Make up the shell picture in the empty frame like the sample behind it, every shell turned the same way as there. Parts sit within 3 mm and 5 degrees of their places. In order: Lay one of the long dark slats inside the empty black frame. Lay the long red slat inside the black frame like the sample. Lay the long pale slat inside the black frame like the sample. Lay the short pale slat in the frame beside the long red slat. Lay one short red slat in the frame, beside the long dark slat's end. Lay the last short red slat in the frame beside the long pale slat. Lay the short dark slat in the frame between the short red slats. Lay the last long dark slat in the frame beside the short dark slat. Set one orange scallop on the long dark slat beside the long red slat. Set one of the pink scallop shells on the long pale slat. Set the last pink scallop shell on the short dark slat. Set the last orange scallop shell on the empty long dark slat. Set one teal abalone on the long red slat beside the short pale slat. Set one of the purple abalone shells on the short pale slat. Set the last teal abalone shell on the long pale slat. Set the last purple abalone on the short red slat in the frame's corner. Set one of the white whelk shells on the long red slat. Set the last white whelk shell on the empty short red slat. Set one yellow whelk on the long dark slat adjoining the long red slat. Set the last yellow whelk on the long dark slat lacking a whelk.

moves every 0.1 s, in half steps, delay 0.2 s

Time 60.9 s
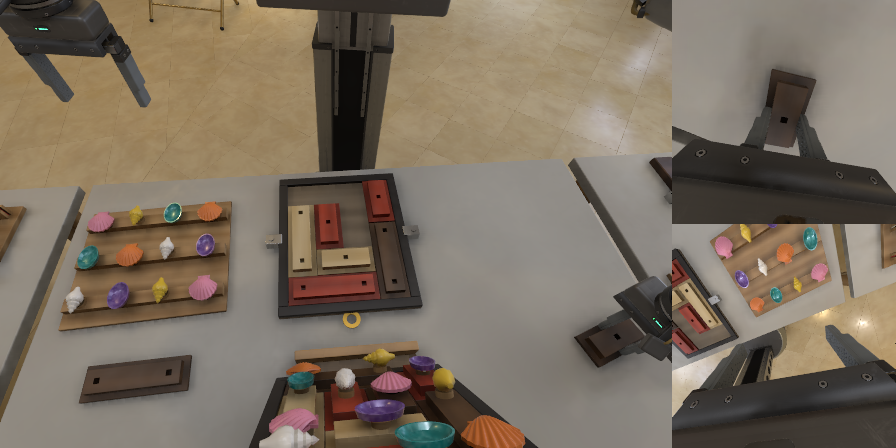C557 R416583359500600500400500509110e369501395 L623649288500600500462500592035e616548343

L413454549501472502500
L394478560501468502500
L384494563501464502500
L380500563500460500500
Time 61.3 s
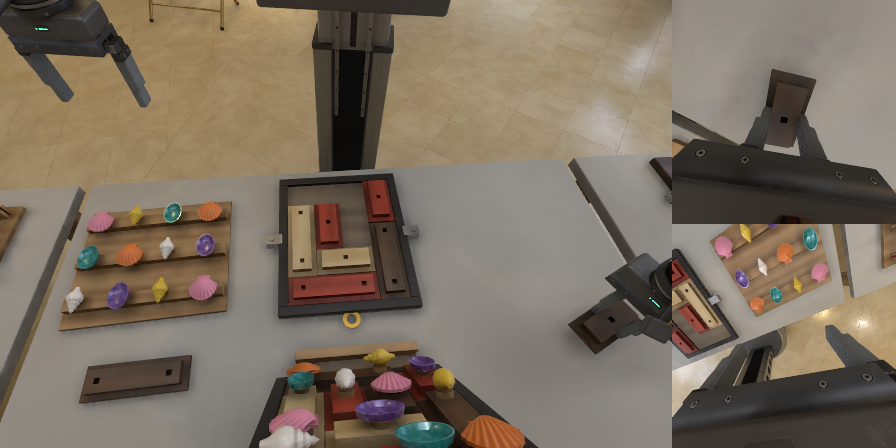C557 R416583359500600500400500509110e369501395 L609638296500600500448500585035e625538347

L381502565501458502500
L379500566501458502500e466508480
L381498565501456502500e453508474
L381500565502456499500e443516472
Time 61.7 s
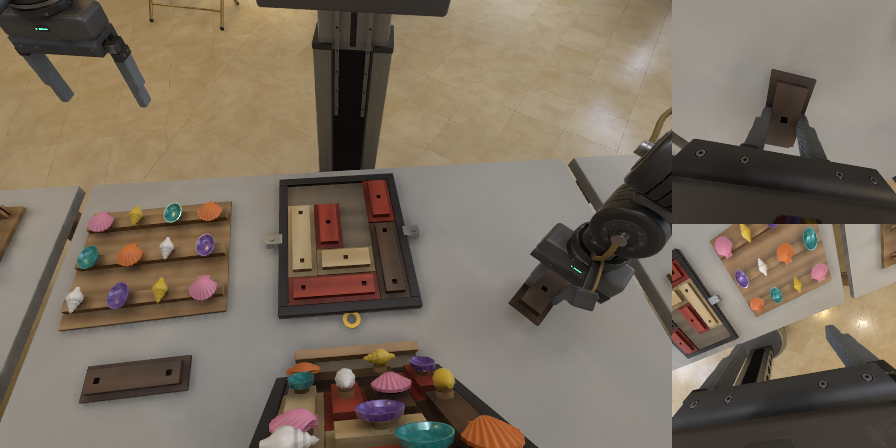C557 R416583359500600500400500509110e369501395 L588637307500600499429501570035e624540347

L383502566502456499500e433524471
L381500565501456502500e423516470
L382500564501456502500e412504469
L384500563500458500500e398500470
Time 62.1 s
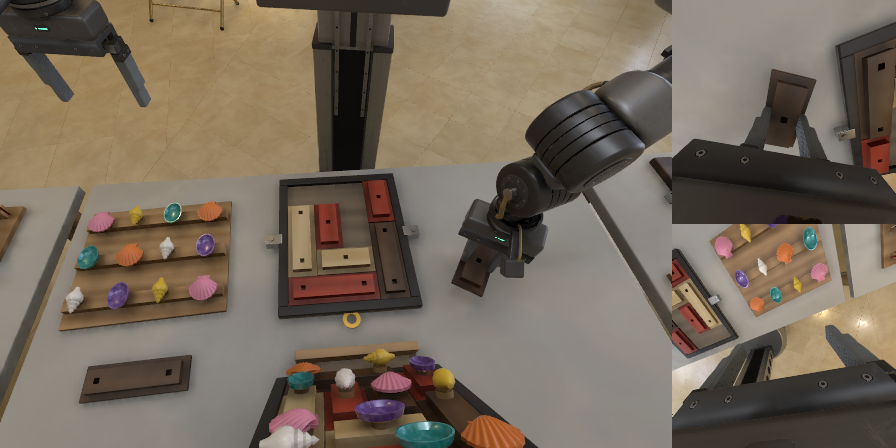C557 R416583359500600500400500509110e369501395 L559637322500600500409501541035e609543340

L382500564500460500500e386492473
L382500564500460500500e385498480
L384502563501464502500e379498488
L393508558501470502500e385496496
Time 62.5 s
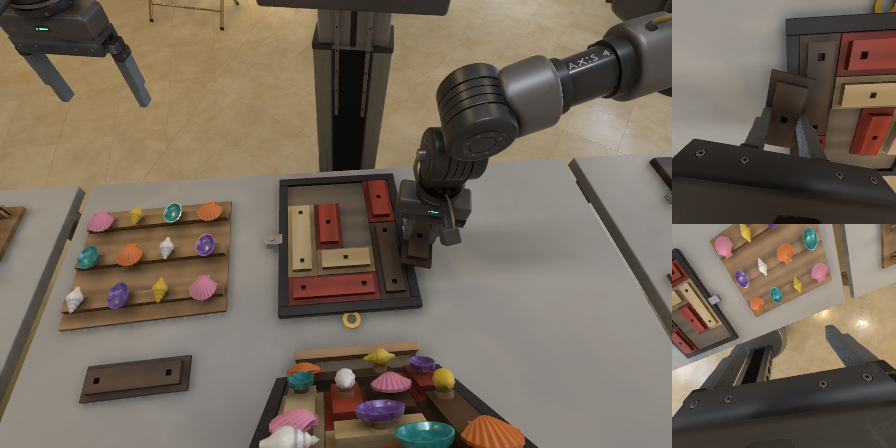C557 R416583359500600500400500509110e369501395 L538638333500600499401500516035e592543335

L416518547500478500500
L443526532500486500500
L470524517
L491518505
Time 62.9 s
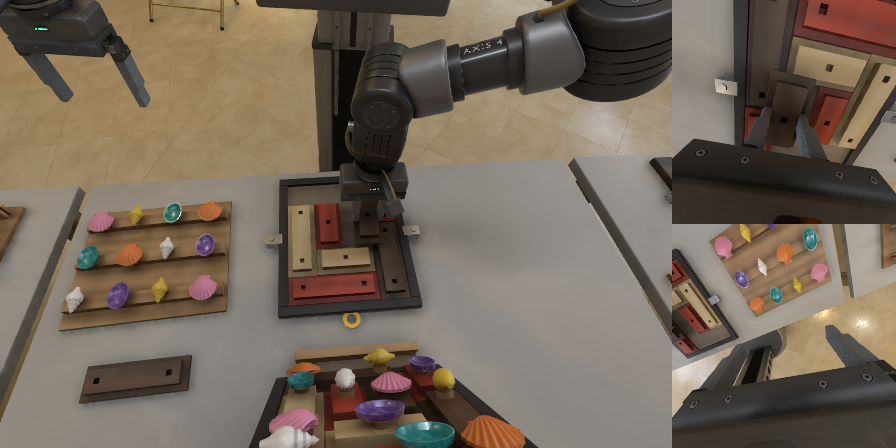C557 R415583359500600500400500509110e369501395 L516639345500600500400500495035e569543333

L502512499
L502510499
L500506500
hold
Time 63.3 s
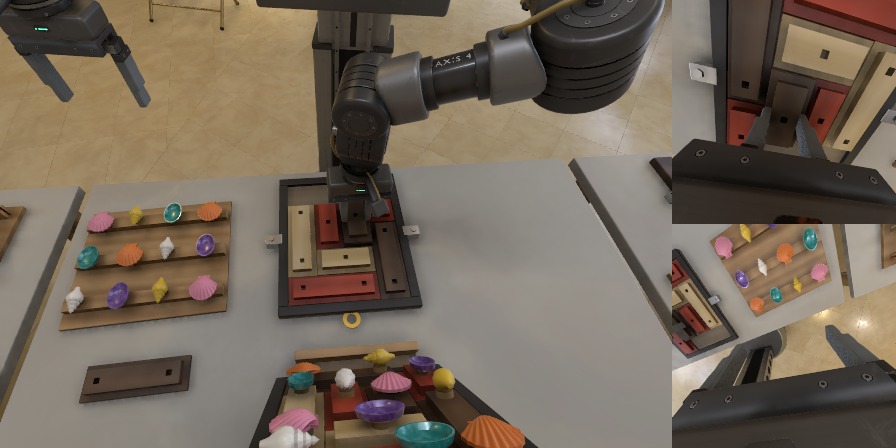C557 R416583359500600500400500509110e369501395 L512644347500600500400500492035e565547334

hold
hold
L501502502
L500506504
L500510504
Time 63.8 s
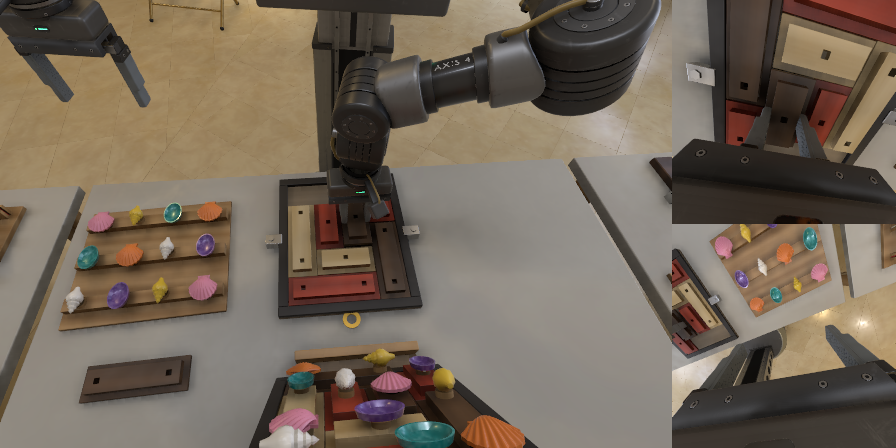C557 R416583359500600500400500509110e369501395 L512645347500600500400500492035e565548334

L499510503
L500510500
L501508497
L501506497
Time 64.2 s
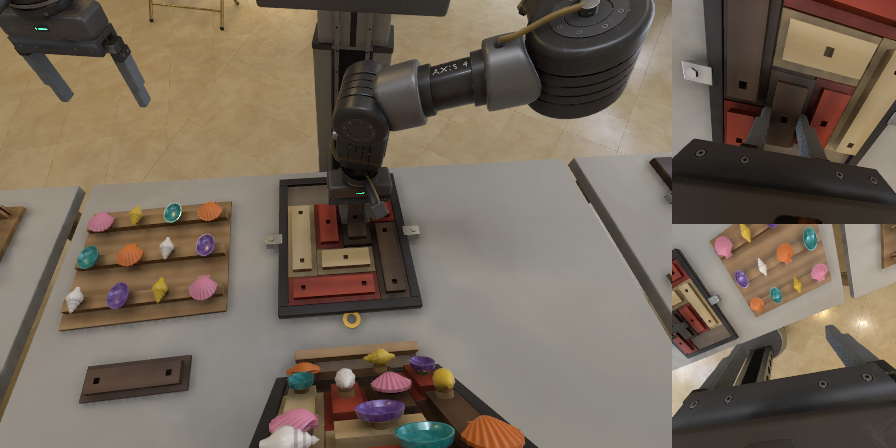C557 R416583359500600500400500509110e369501395 L512646348500600500400500492035e564549335

L501506497
hold
hold
L500502500500500500512
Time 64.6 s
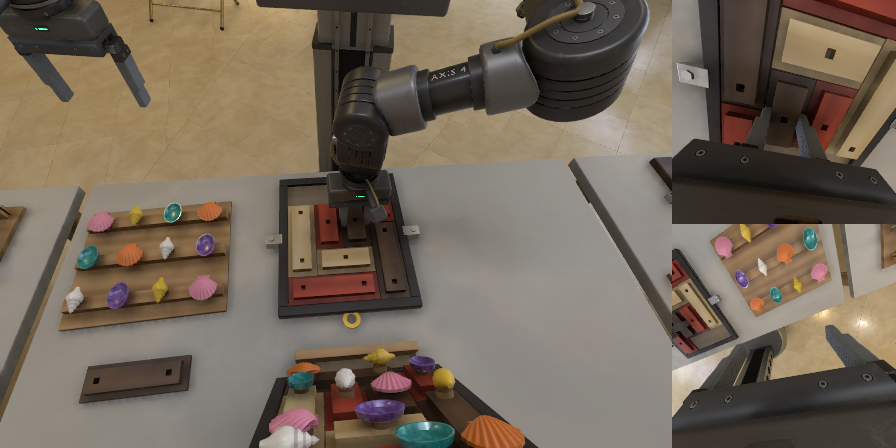C557 R416583359500600500400500509110e369501395 L512648347500600500400500492035e564550335

hold
hold
hold
L501496502
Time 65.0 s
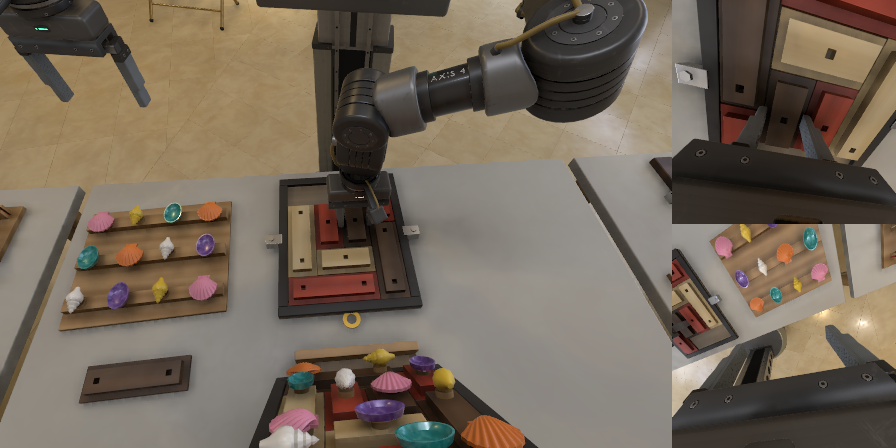C557 R416583359500600500400500509110e369501395 L512648347500600500400500492047e564551335

L501482502
L504464500
L519440496
L535422492
L562416488e566426490
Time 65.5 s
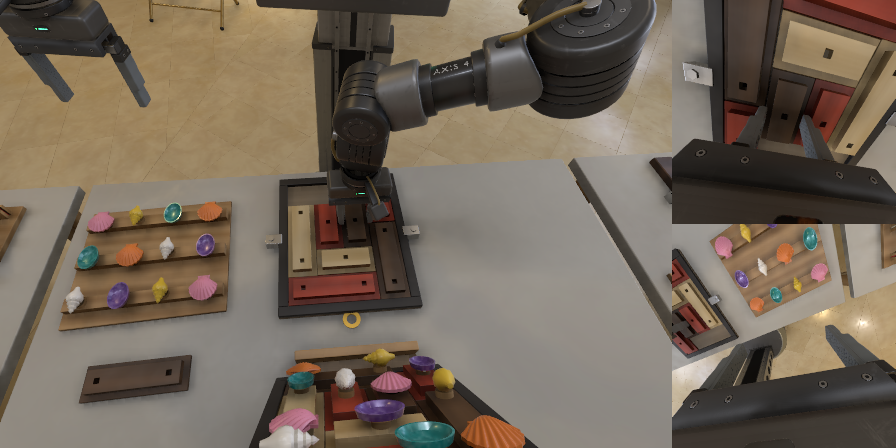C557 R416583359500600500400500509110e369501395 L512645347500600500400500492047e565548334

Re498500501 L585422484e580408496
L602428481e599408504
L607432481
L608436483
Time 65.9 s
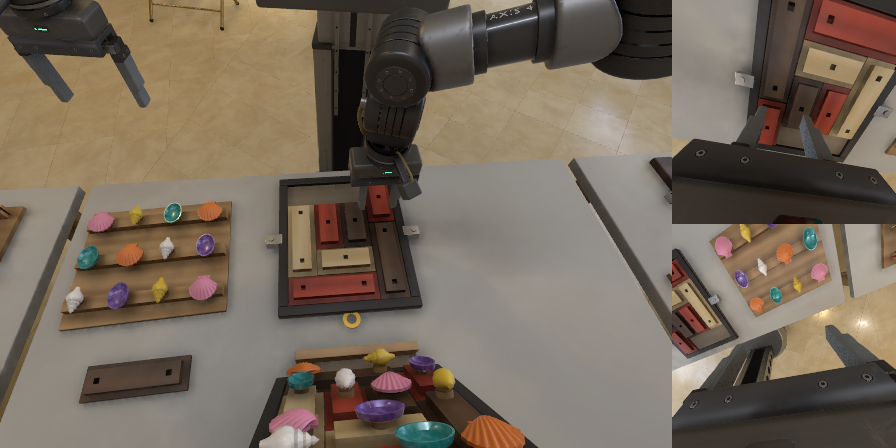C557 R415583359500600500400500509110e369501395 L527626344500600499400500492047e583528333

L605438482
L598442482
L587448483
L565460489e563466534
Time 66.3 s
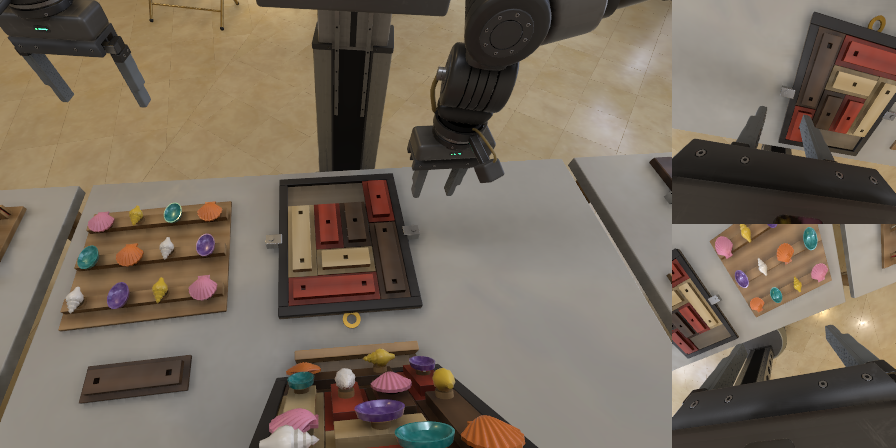C557 R416583359500600500400500509110e369501395 L546615341499600500400499492047e601520338

L543474492
L521488497
hold
L500500500
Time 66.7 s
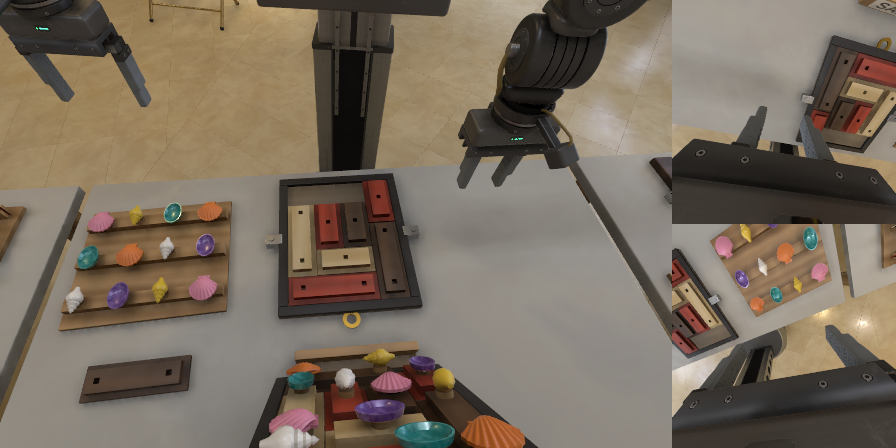C557 R416583359500600500400500509110e369501395 L561606339499600500400499492047e617513345

hold
hold
B500500505
B500500518
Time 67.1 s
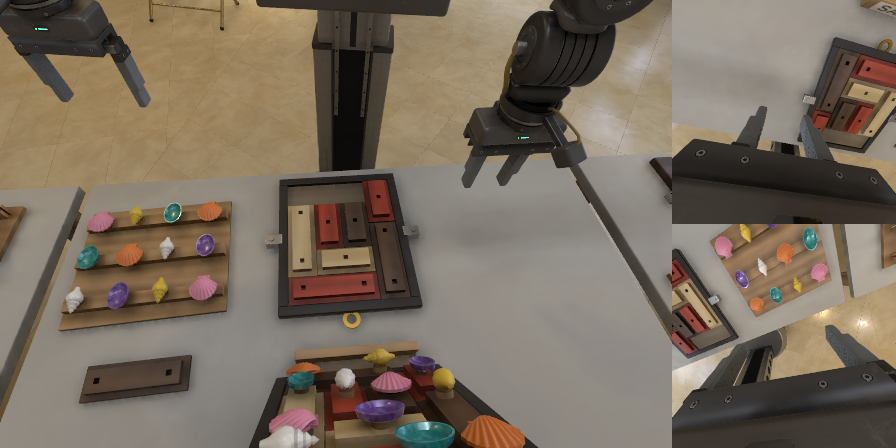C557 R416583359500600500400500509110e369501395 L561606339500600500400500492047e617513345

R502500499 B500500537
L504500500 B500500552
L507502501 B500500559
R504498500 B500500558
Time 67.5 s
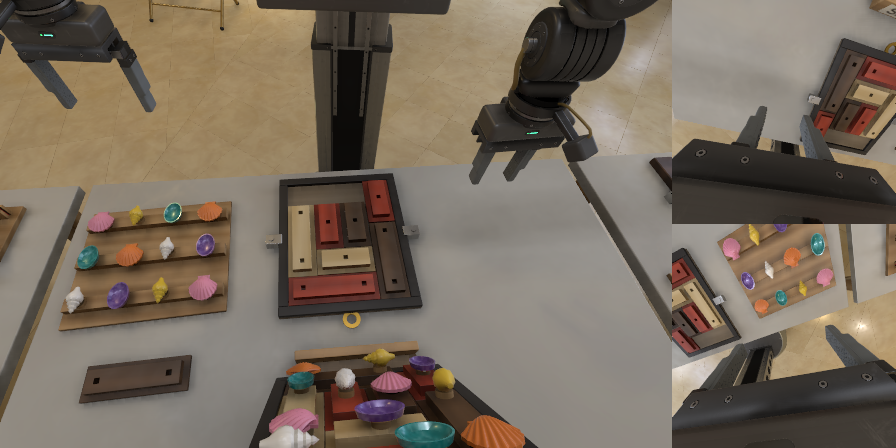C557 R422583352500600500400500502110e375501381 L569605343500600500401500485047e627513356

B500500548
B500500533
B500500514
R494502501 L495498498
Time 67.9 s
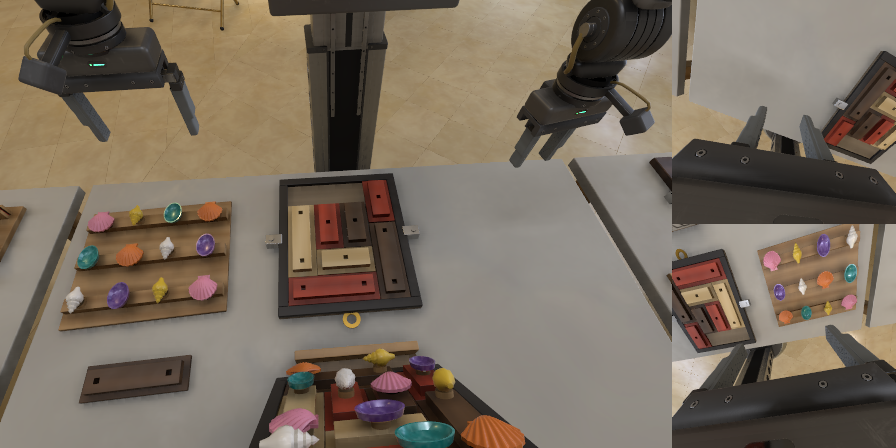C557 R439582340500600500401500487110e385501364 L586606352500600500405500470047e638513371

hold
R498500501
hold
hold
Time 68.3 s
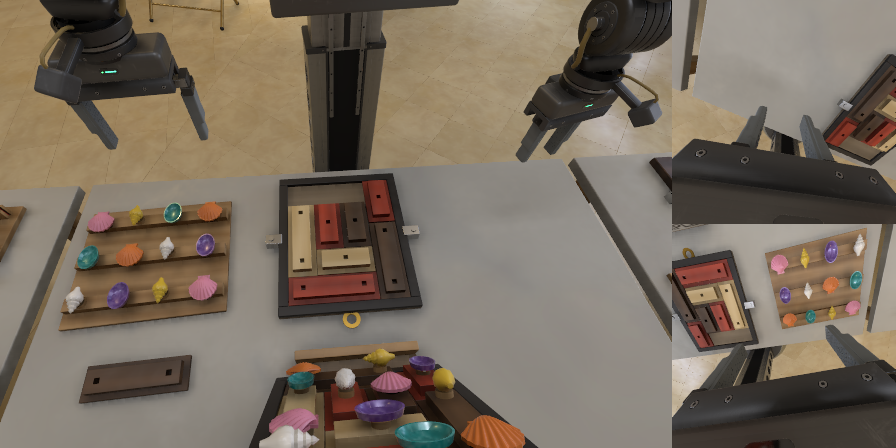C557 R441583338500600500401500485110e387501362 L587605354500600500405500468047e640513374

R497510486500494500500e503498498
R490526469500484500460e508498493
R480544445500468500460e511512482
R476560424500454500460e512528473
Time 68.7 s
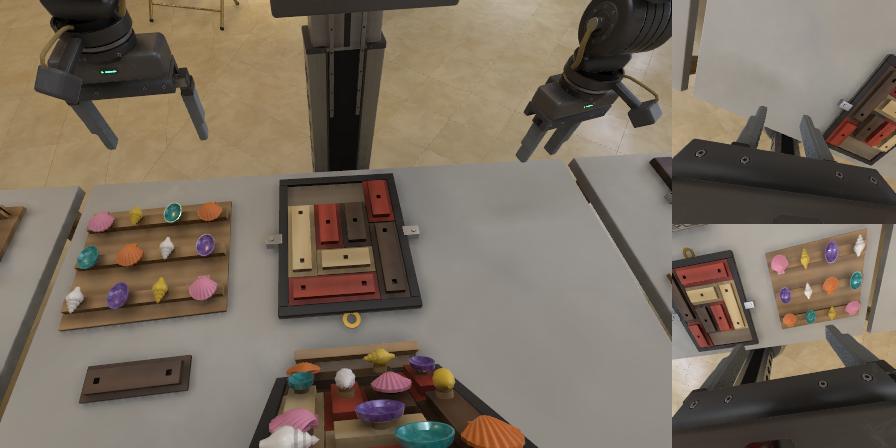C557 R441583337500600500401500483110e387501361 L588606354500600500405500468047e640513374

R471572408500442500500e519540464
R469578400498434501460e526542460
R465580398498426501465e532540459
R467580397497424499500e538554453
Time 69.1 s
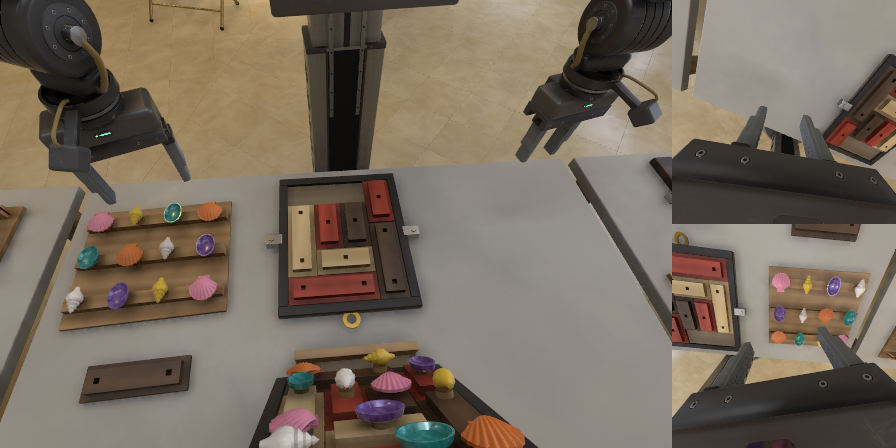C557 R435597320500600501414501449075e392508354 L587606354500600500405500468047e640513374

R468580399497422499500e540570452
R468582399498422501500e549572452
R468582399498426501500e564574450
R469580400497430499500e572578453
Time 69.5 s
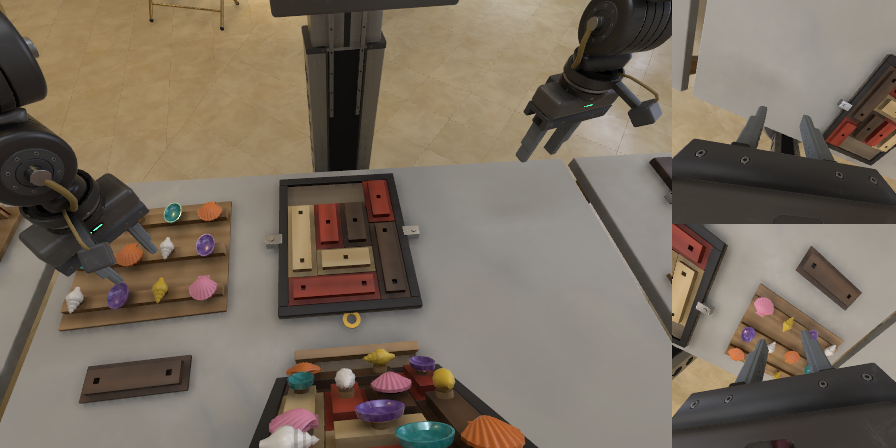C557 R429614299500600501453501412047e401520344 L587605354500600500405500468047e640513374

R473582412497438499500e583582456
R477582426498448501500
R485576444498466501500
R491568464498484501500e587592483
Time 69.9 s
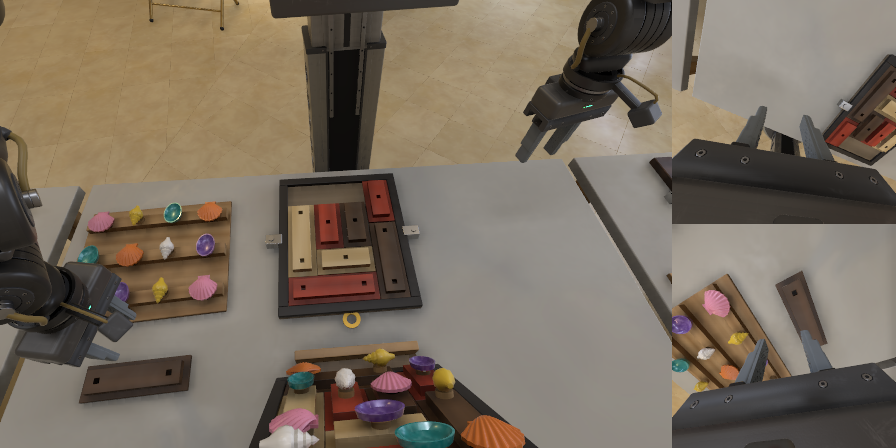C557 R423629281500600501495501400047e413532336 L587606354500600500405500468047e640513374

R496550481498494501500e558572497
R500532496e529544502
R499516498
R500510500
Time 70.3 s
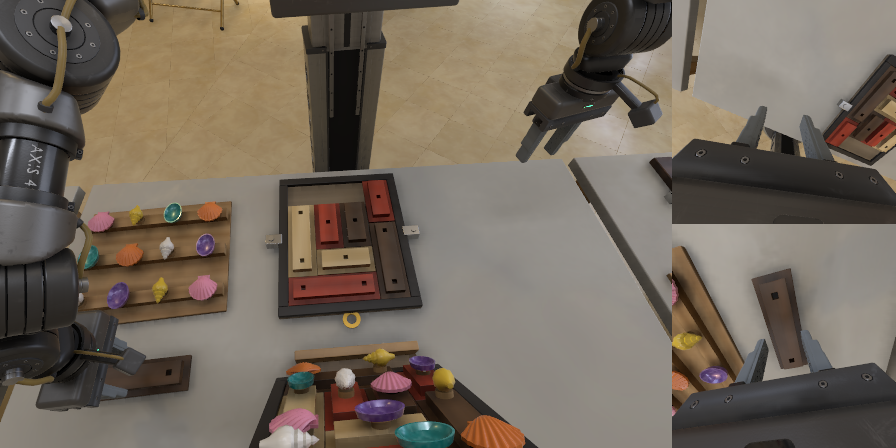C557 R421643273500600500511501401047e432552333 L587606354500600500405500468047e640513374

R500508500
hold
hold
hold
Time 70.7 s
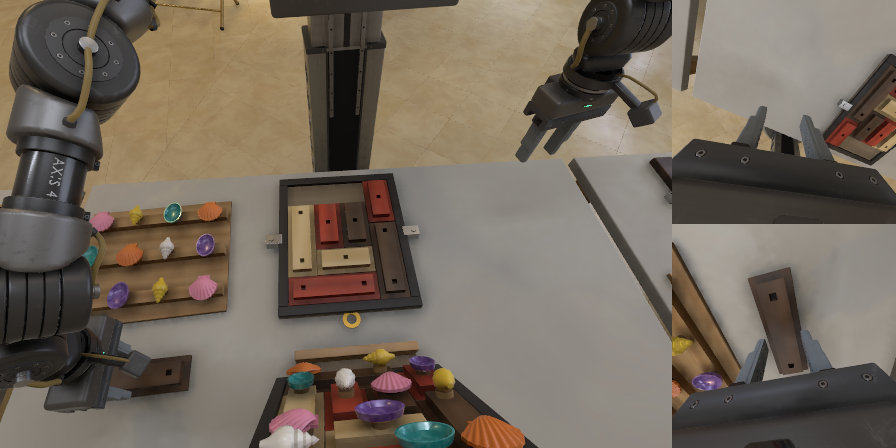C557 R421645273500600500511500401047e433554333 L587605354500600500405500468047e640513374

R501510502
R503520501
R503522501
R502518499
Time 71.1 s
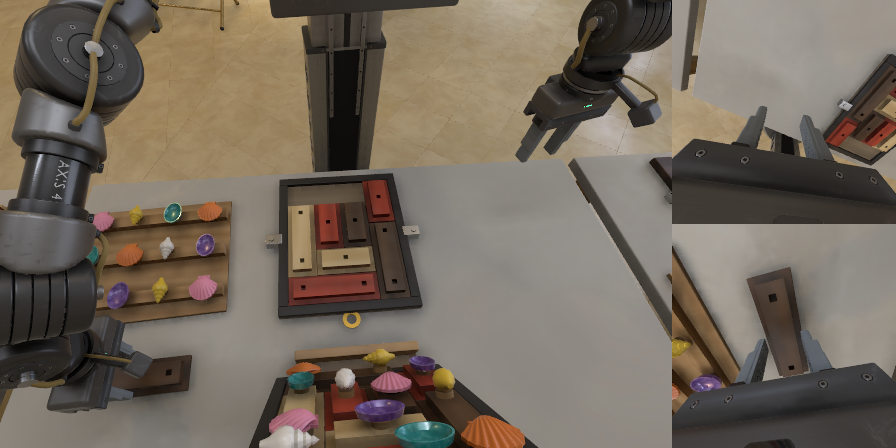C557 R421647273500600500511500401047e434556333 L587605354500600500405500468047e640513374

R500510500
R500504500499500498484
hold
hold
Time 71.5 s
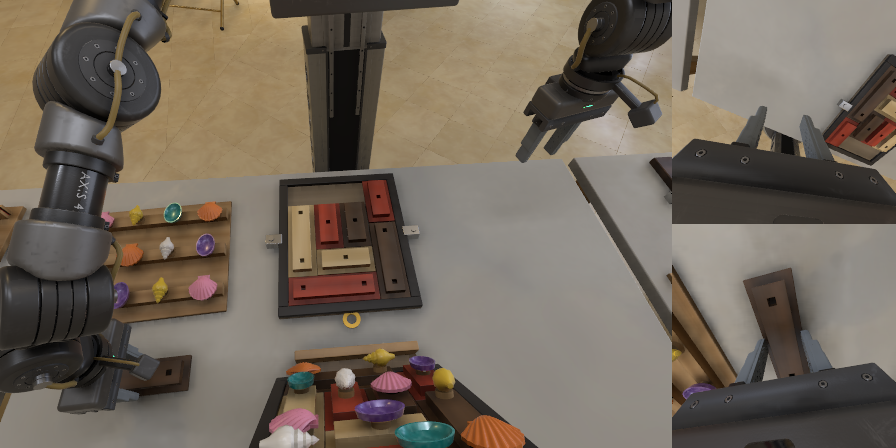C557 R421650273500600500511500401047e436558333 L587606354500600500405500468047e640513374

hold
hold
hold
hold
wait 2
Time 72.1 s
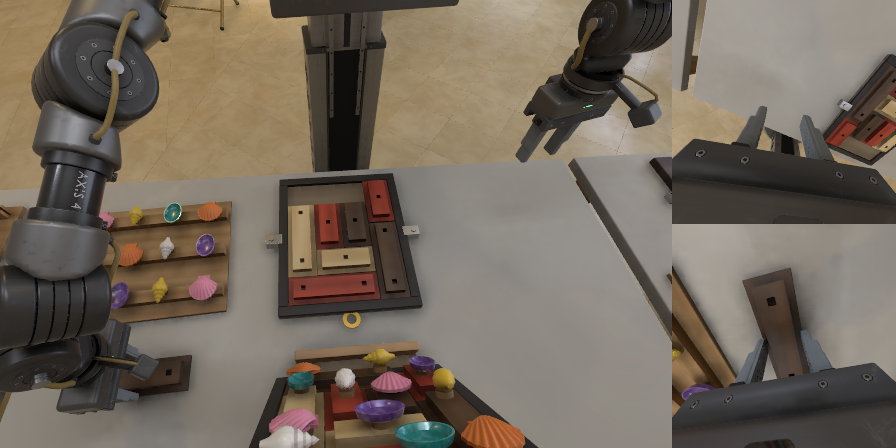C557 R421650273500600500511500401036e435558334 L587606354500600500405500468047e640513374

hold
R500496500
R500482500
R500460504500502500500
R509432516
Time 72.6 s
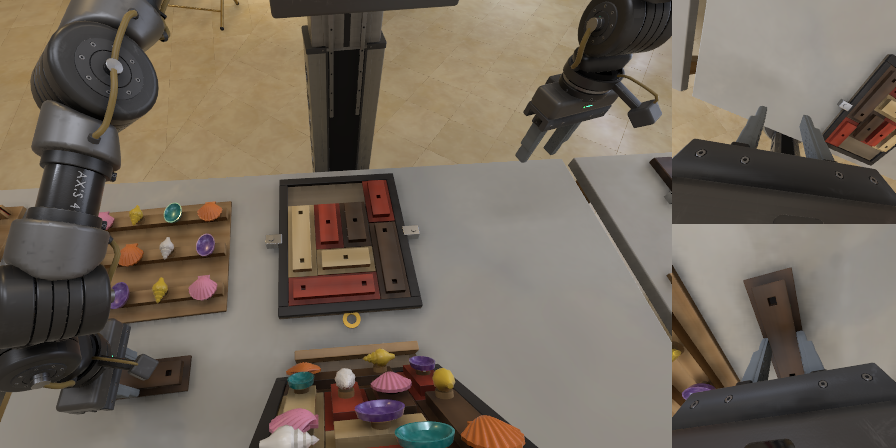C557 R421649273500600500511500401035e435557333 L587606354500600500405500468047e640513374

R524416530
R544432553
R562462578
R577484592
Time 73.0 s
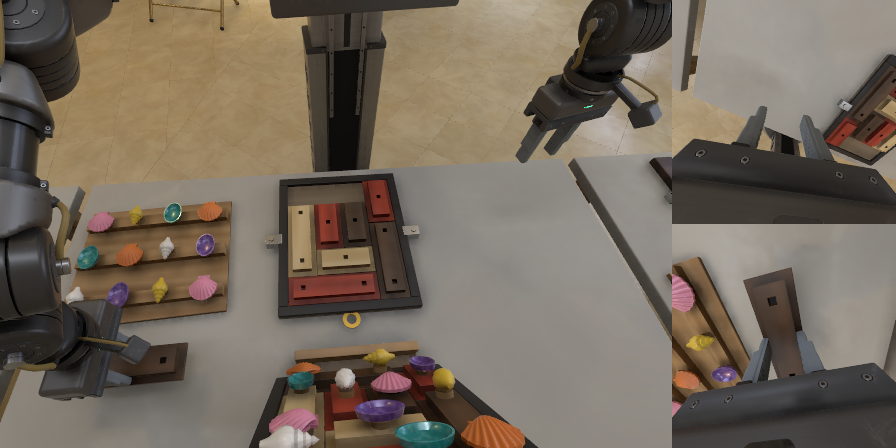C557 R426635279500600499510499401035e418541335 L587605354500600500405500468047e640513374

R586494599
R587500605e469498515
R590502610502502499500e489500504
R590502610
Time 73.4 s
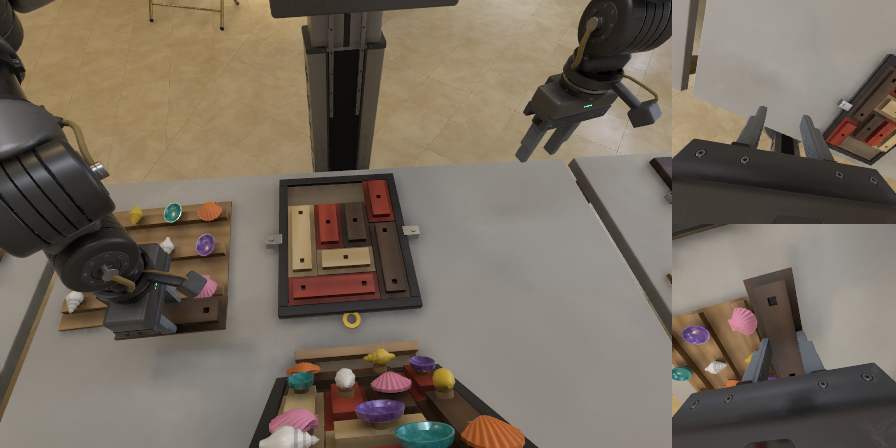C557 R442633298500600499510499401035e405538340 L587605354500600500405500468047e640513374

R590502610
R591504612e534510483
R591504612504502500500e551506476
R590502610e567492469
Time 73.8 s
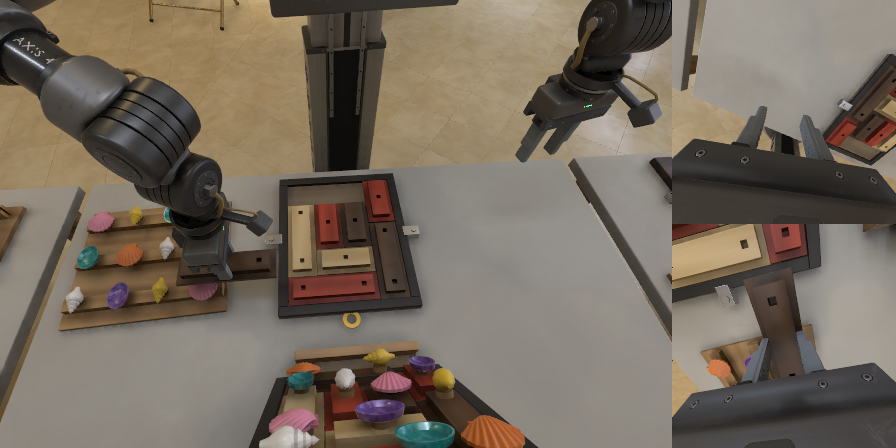C557 R460633320500600498510498400035e408539339 L587605354500600500405500468047e640513374

R588502611e586488465
R588502611e600500466
R589500608502502499500e623494470
R587508605e636502476
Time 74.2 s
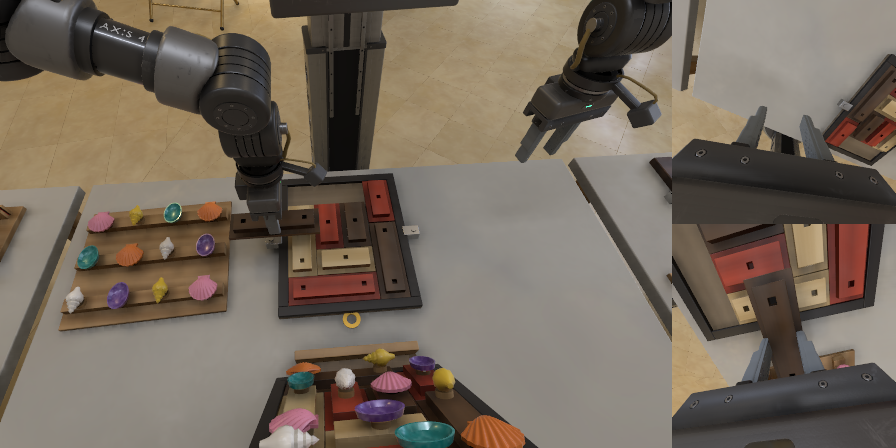C557 R476633340500600499509499400035e419538334 L587606354500600500405500468047e640513374

R582518601e640522488
R565534583e614542498
R542548554e572554505
R519544526500502500500
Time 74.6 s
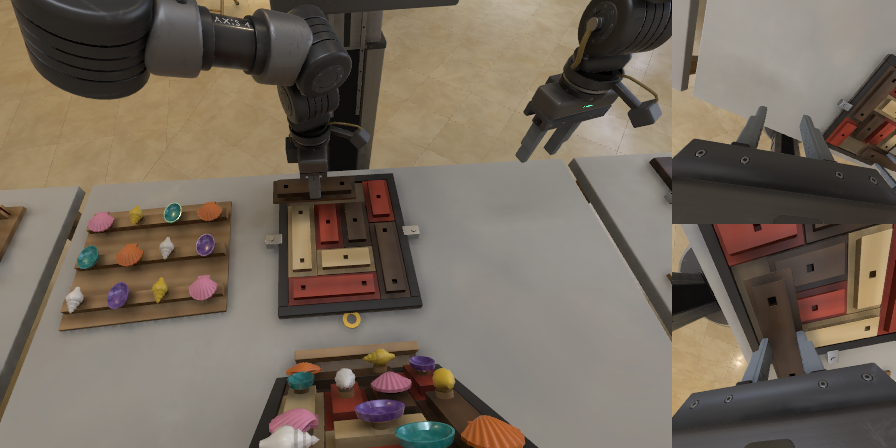C557 R495637364500600500508500400035e452542329 L588606354500600500405500468047e640513374

R505530509
R500516500
R500510500
R500506500
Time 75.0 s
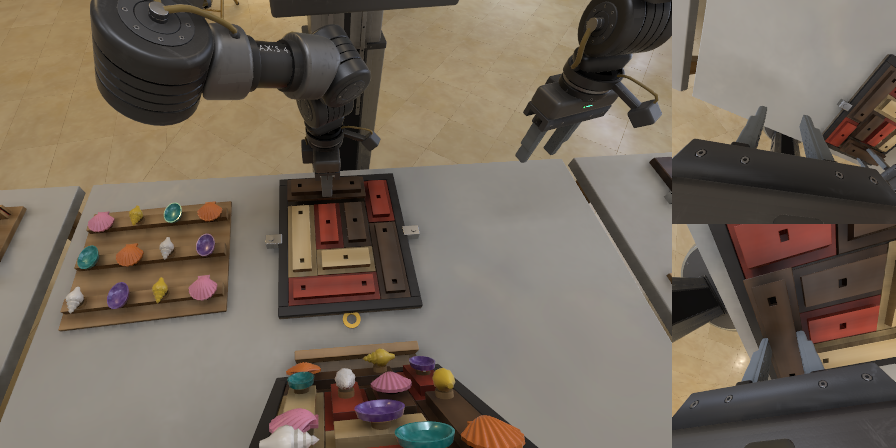C557 R497644367500600500507500400035e456549331 L587605354500600500405500468047e640513374

hold
hold
R500500500
R500504500
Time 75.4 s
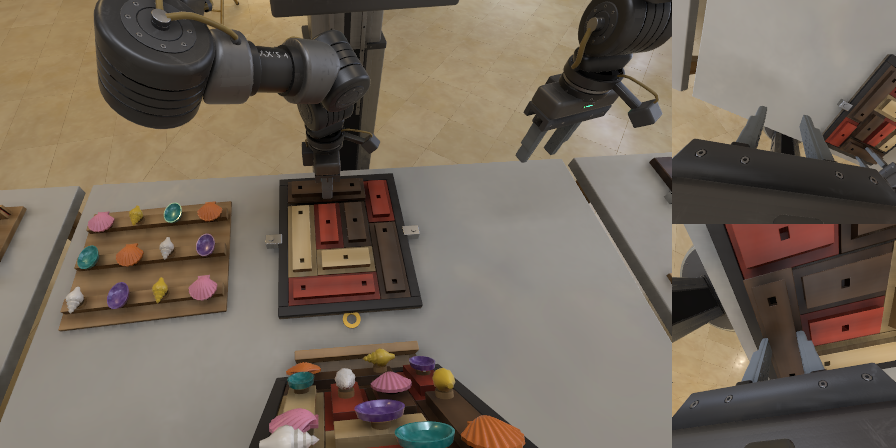C557 R497645367500600500507500400035e456550331 L587606354500600500405500468047e640513374

R498506501500498500500
R498508501
R498510501
R498510501
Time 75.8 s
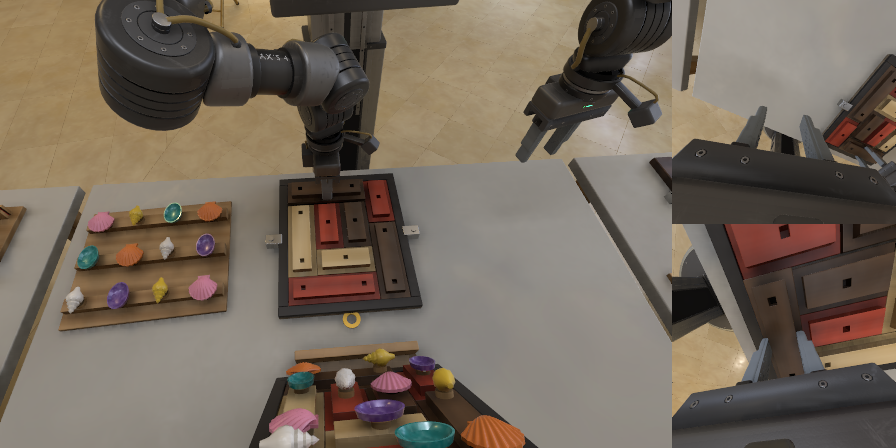C557 R497646367500600500508500400035e456551331 L587606354500600500405500468047e640513374

R500510500
R500508500
hold
R500502500
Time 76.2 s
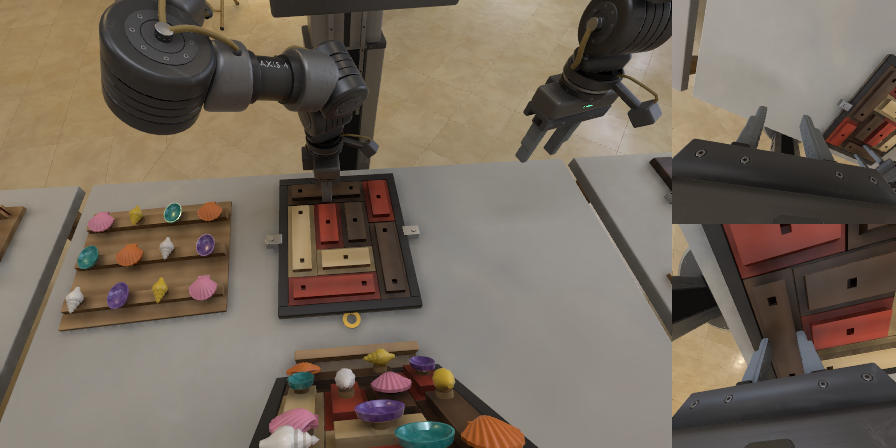C557 R497648367500600500508500400035e455553331 L587605354500600500405500468047e640513374

hold
hold
R500502500500500500511
hold
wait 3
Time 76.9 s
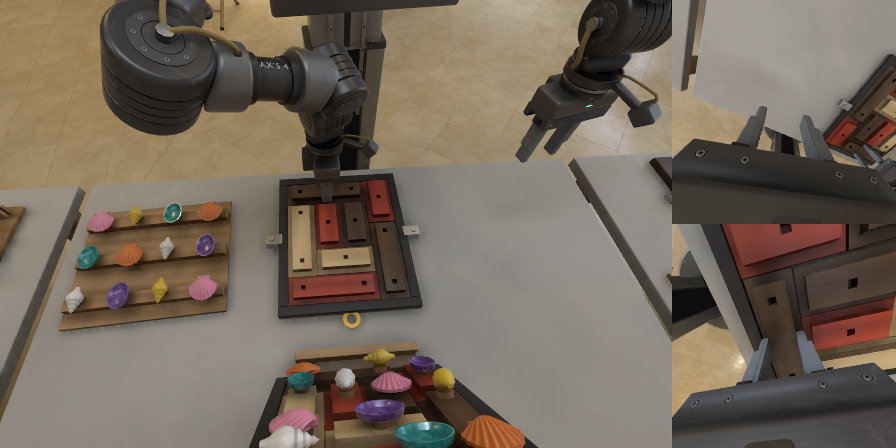C557 R497648367500600500508500400036e455553331 L587606354500600500405500468047e640513374

hold
R500492500500498500500
R500476500500496500500
R487454493500482500511
R464436486500460500500
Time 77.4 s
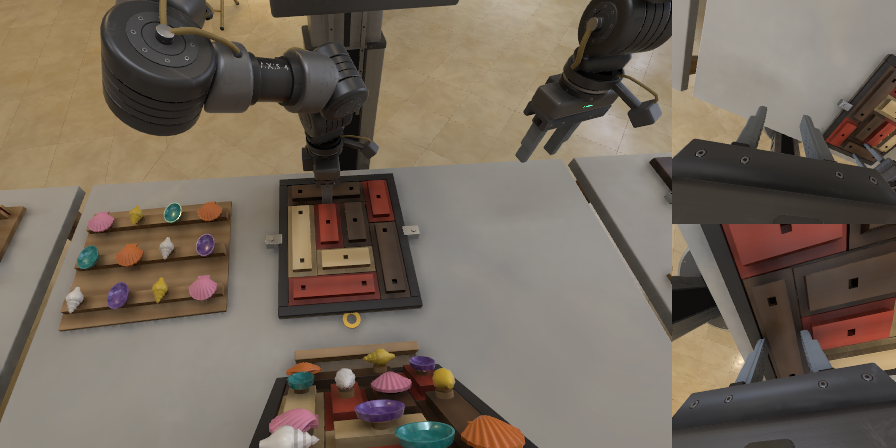C557 R497647367500600500509500400046e455551331 L587605354500600500405500468047e640513374

R436438476500438500500
R407458470500422500500
R389480466500412500500e359468515
R385492466501408502500
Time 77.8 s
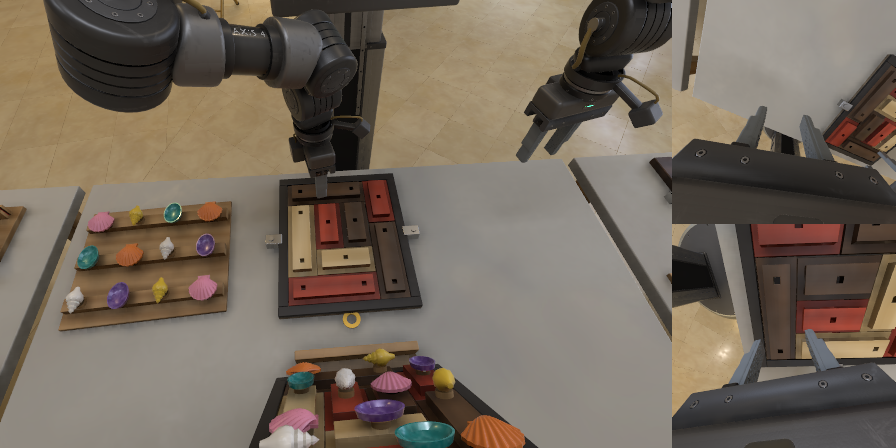C557 R488635363500600500541500409057e440540330 L588606354500600500405500468047e640513374

R386498473501406502500
R383500476500404500500
R384500481500410500500
R383502483500416500500
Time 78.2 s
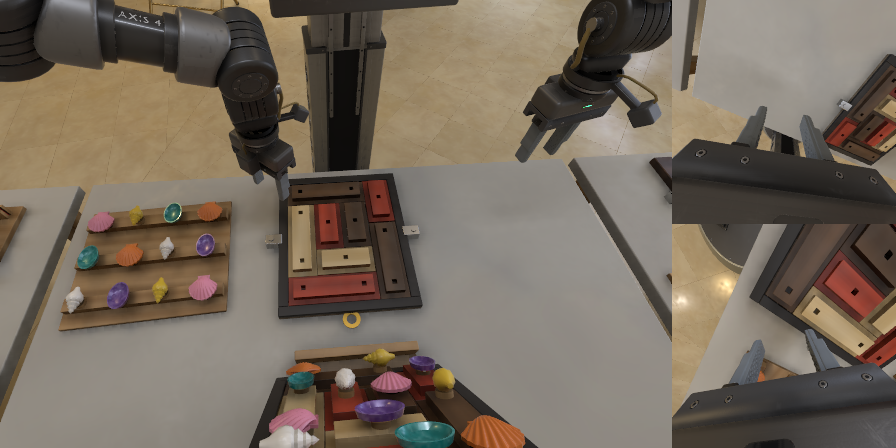C557 R464634356500600500588500453057e409538339 L587606354500600500405500468047e640513374

R396506487498432501500e394492576
R419508491498454501500
R450510494500476500500
R479512496
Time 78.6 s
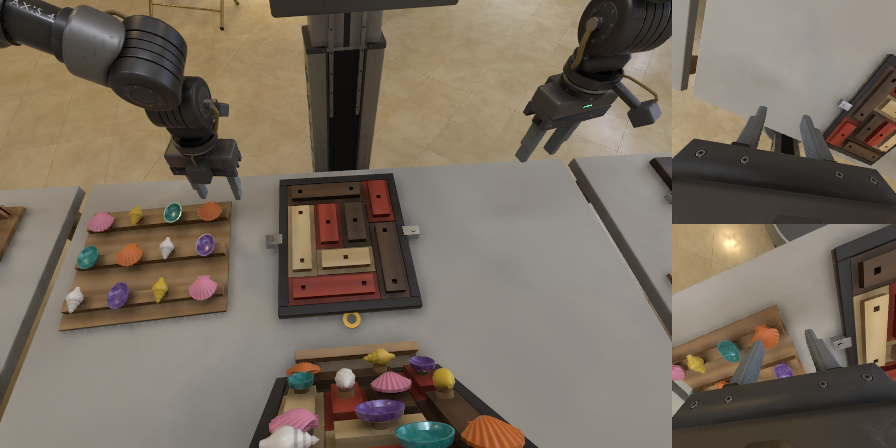C557 R441635353500600500600500505057e386536354 L587605354500600500405500468047e640513374

R496514497
R502512499
R502508499
R500504500
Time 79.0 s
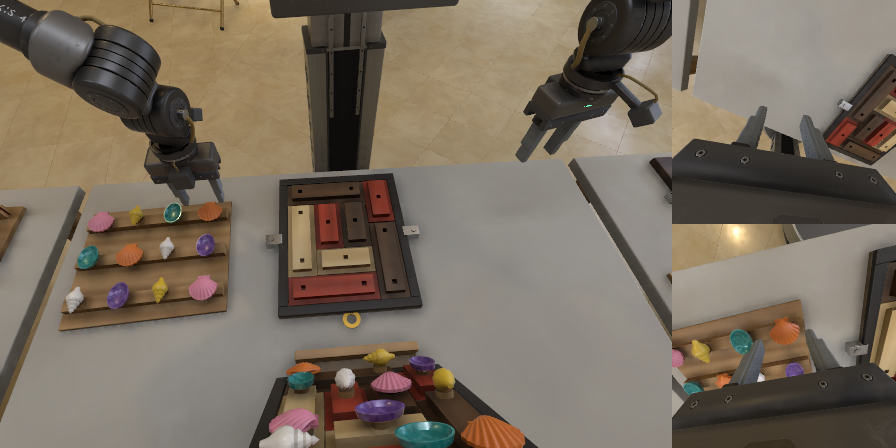C557 R437637352500600500599500512057e384538356 L587605354500600500405500468047e640513374

hold
hold
hold
R501518502
R499538503
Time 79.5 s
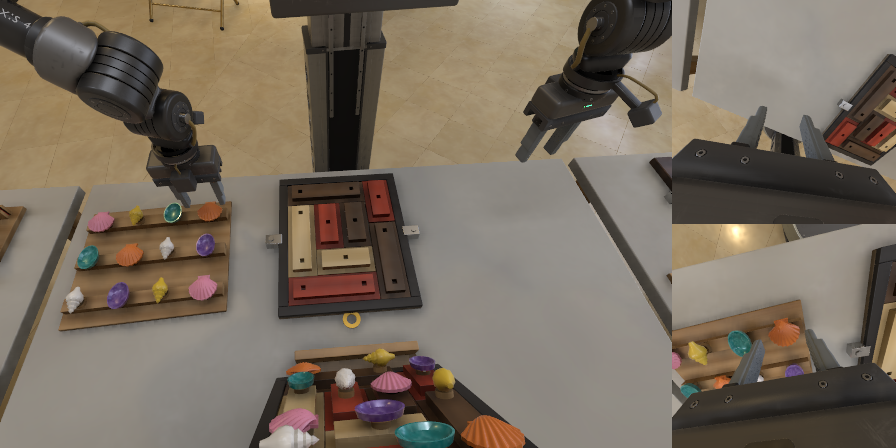C557 R437638352500600500599500512057e384538356 L587605354500600500405500468047e640513374

R499542503
R500532500
R500520500
R500508500498498501488
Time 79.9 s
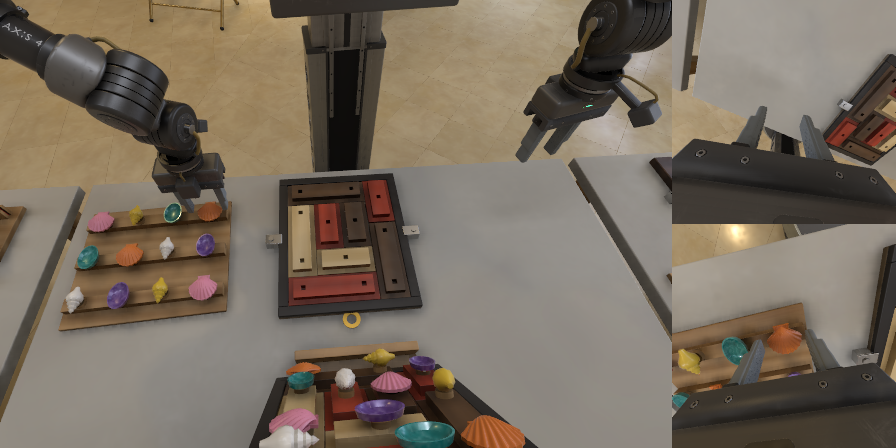C557 R437645352500600500599500512057e385543356 L587605354500600500405500468047e640513374

R500502500
R500500500500500500500
hold
R500498500
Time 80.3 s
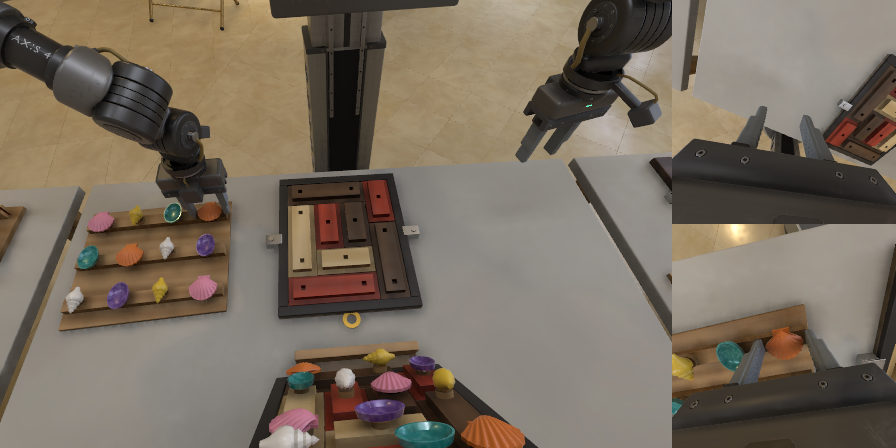C557 R437647352500600500599500513050e385544356 L587605354500600500405500468047e640513374

R500492500
R500484500
R500462500
R508444498e503458494
